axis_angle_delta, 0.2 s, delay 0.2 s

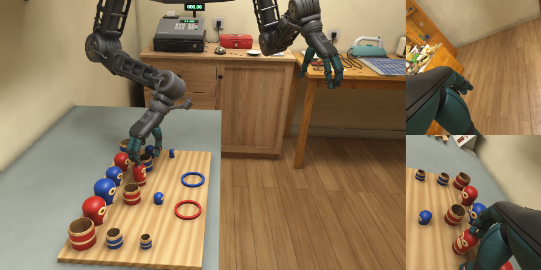R 335 -356 901, 2 -3 -100, 22 -98 3, 52, tips 15 13 124, 24 81 125, 6 80 124, -10 40 66. L 491 144 1104, 0 0 -100, -100 0 0, 96, tips 15 12 123, 21 -106 124, 4 -106 125, -13 -107 122. Base. Camera 1116 -647 1405, -75 47 -47, 52 85 1

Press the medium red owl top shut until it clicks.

right position: -0.2 0.1 -0.1; rotation: 0.80 0.60 0.03 2.2; gripper: 5.2; thumb: 0.0 0.0 0.0; index: -0.1 -0.1 0.0; middle: 0.0 0.0 0.2; ring: 0.0 0.0 0.0
left position: -0.2 0.2 0.0; rotation: 0.75 0.66 -0.01 0.1
